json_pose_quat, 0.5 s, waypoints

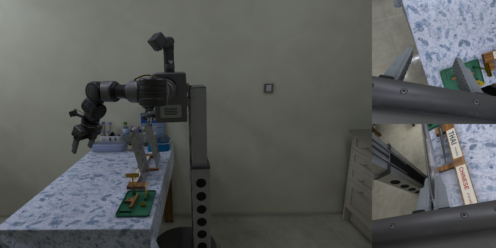R 231 -341 290, -9 80 -59, 98 -5 -21, 4. L 423 469 382, 43 -27 -86, -53 -85 0, 70. Base. Camera -10 1489 705, -2 -97 -23, -100 3 -3
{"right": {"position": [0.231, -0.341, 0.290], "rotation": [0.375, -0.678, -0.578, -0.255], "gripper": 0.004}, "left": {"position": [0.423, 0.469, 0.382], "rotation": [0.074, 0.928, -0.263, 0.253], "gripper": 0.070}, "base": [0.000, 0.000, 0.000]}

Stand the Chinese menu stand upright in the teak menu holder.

{"right": {"position": [0.271, -0.343, 0.288], "rotation": [0.374, -0.678, -0.576, -0.261], "gripper": 0.000}}
